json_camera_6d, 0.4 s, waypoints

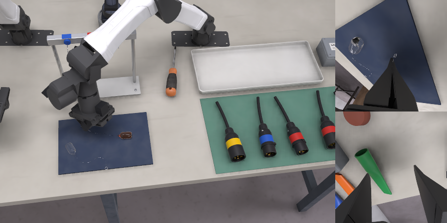R -462 -20 1001, -4 55 83, 100 1 4, 75. L -237 47 1083, 6 78 63, 49 -57 66, 0. Camera 1793, 5 -51 -86
{"right": {"position": [-0.462, -0.020, 1.001], "rotation": [-0.011, -0.832, 0.555, 0.999, 0.014, 0.040], "gripper": 0.075}, "left": {"position": [-0.237, 0.047, 1.083], "rotation": [-0.867, -0.271, 0.417, 0.494, -0.570, 0.656], "gripper": 0.000}}

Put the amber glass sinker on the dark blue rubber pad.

{"right": {"position": [-0.462, -0.020, 1.001], "rotation": [-0.011, -0.832, 0.555, 0.999, 0.013, 0.040], "gripper": 0.075}, "left": {"position": [-0.232, 0.048, 1.082], "rotation": [-0.863, -0.245, 0.441, 0.496, -0.572, 0.653], "gripper": 0.000}}
